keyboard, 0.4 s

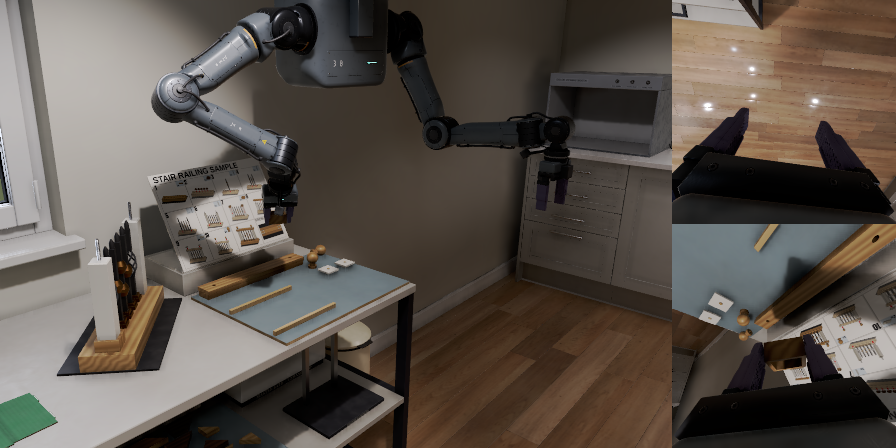R -168 476 1590, -14 83 54, -97 0 -24, 53. L 614 422 1568, 0 100 0, 74 0 67, 94. Camera 698, 0 30 95, 100 0 0

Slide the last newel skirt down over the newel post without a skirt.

R> a71 r31 s26 q17 x11
